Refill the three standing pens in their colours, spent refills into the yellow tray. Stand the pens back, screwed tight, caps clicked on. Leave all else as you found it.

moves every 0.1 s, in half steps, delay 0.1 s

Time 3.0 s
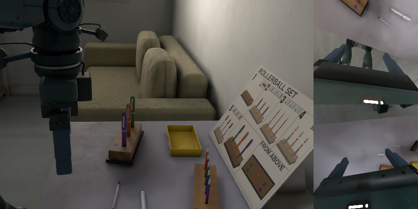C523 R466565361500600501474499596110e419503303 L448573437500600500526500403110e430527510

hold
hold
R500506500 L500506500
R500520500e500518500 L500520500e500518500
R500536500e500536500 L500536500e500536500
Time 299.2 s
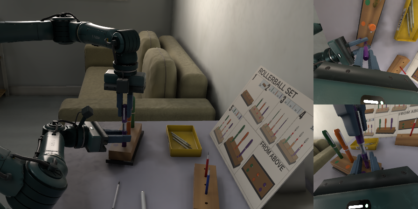C523 R483615467588519544545499411023e450592370 L480600464499600501600501490015e426548515

hold
hold
L500516500
L500532502
L500540502
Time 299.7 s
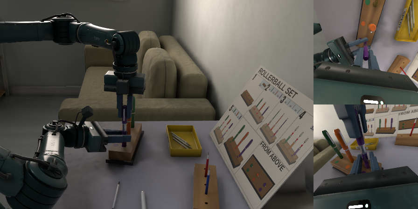C523 R483615467588519544545499411023e450592370 L480602464499600501600501490015e426549515

L498534501
L498528501
L497532503
L499534504
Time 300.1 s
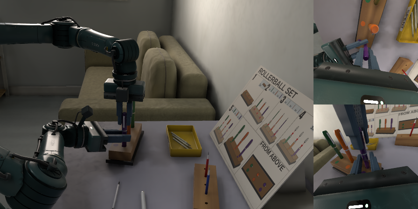C523 R483614467588518544545499411023e450592370 L480606464500600500600500490015e426551516

hold
hold
hold
R502500500500500500477 L498510500
L500502500
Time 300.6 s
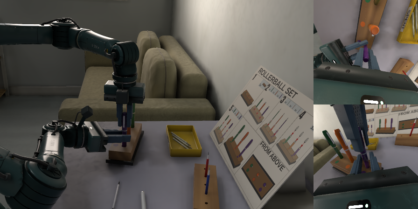C523 R483614467588519544545499411023e450592370 L480607464500600501600500490015e426551516

R500500500 L500500498
L500500500
L500496500
L500494500
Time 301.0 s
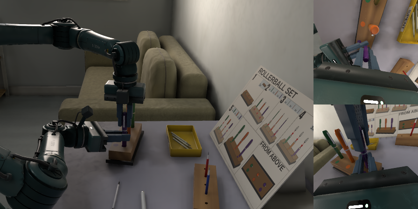C523 R483614467588519544545500411013e450593370 L480607464500600501599501490015e426551515

hold
hold
L500496500
hold
R500504498500500502527 L500496500500500500535
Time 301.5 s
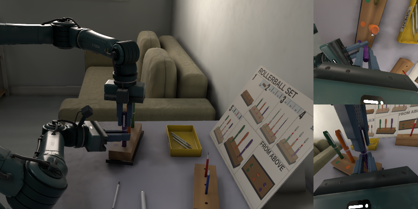C523 R483614467588518544545500411013e450592370 L480607464500600501600500490015e426551515

L500500500
R500502500500500500500 L500504500
hold
R496500499 L500500500
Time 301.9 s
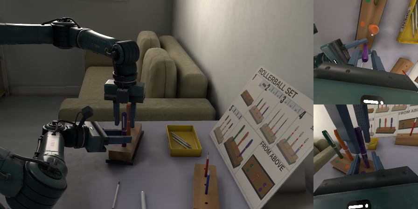C523 R483615467588519544545500411040e450592369 L480607464500600501600500490043e426551515

R474494488 L498478500
R451486474 L498452500
R432474457 L500426502
R427464444 L496414507
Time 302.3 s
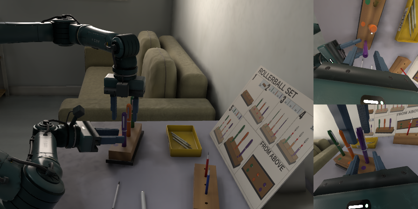C523 R474612461588519544545500411040e449594366 L480598464500600501600500490050e426547516

R433452435 L487416528
R443446435 L478428550
R457454447 L470442567
R470468462 L469454571
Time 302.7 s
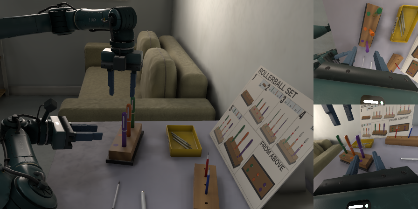C523 R461602448588519545545500411040e448593357 L476582473500600501600500490050e421540523

R486484480 L475466556
L483478537
R500500498 L493488519
hold
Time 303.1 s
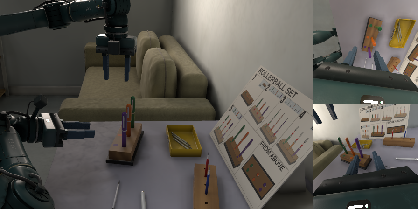C523 R460600446588519544545499411040e448593356 L472577482500600501600500490050e416538529

hold
hold
hold
hold
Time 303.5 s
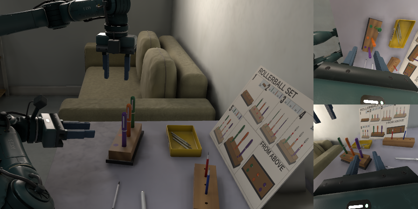C523 R459600446588519544545499411040e448593356 L472577482500600501600501490050e416538529

hold
hold
hold
hold
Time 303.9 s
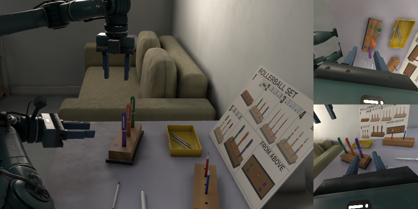C523 R460600446588519544545499411040e448593356 L472577482500600501600501490050e416538529

done
